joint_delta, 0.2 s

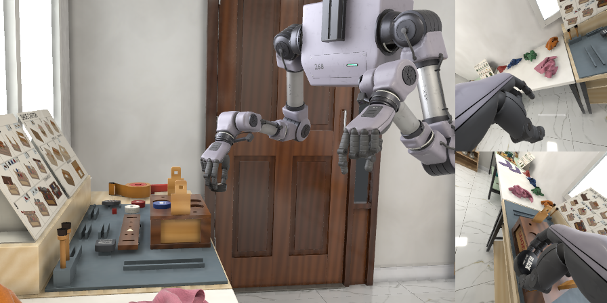R joints -30 16 133 21 -65 -9, 308 -275 157, -1 1 -100, 94 35 0, 46, tips 15 15 124, 23 77 125, 5 76 125, -12 42 56, -28 39 51. L joints -8 15 142 11 -96 12, 379 300 294, 0 0 -100, -100 0 0, 38, tips 15 -10 124, 24 -82 125, 5 -44 74, -11 -40 66, -27 -38 59. Torso joints 584. Base. Camera 1228 884 438, -63 -77 -12, -77 63 2

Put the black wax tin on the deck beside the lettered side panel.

R598518464619413373486t502522495i499488498m500489497r500500500l500500500 L500501500501500501501t499500500i500500500m500500500r500500499l500500500
